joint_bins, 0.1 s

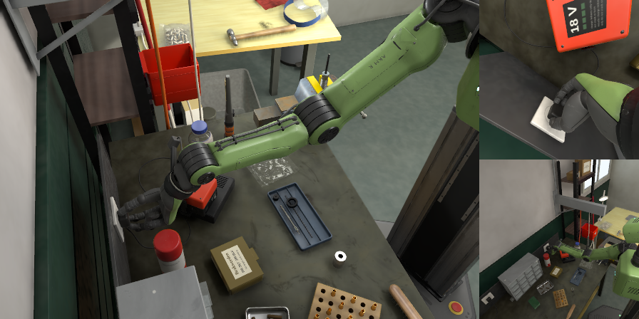R joints 45 13 50 -56 -169, 757 -357 894, 93 -30 -21, -21 4 -98, 32, tips 16 22 124, 24 66 126, 6 73 124, -10 43 56. Torso joints 705. Camera 853 206 1678, -38 -54 -75, -81 58 0

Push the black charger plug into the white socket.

123 128 138 123 129 47 127 118 132 129 134 130 128 133 129 128 128 128 128
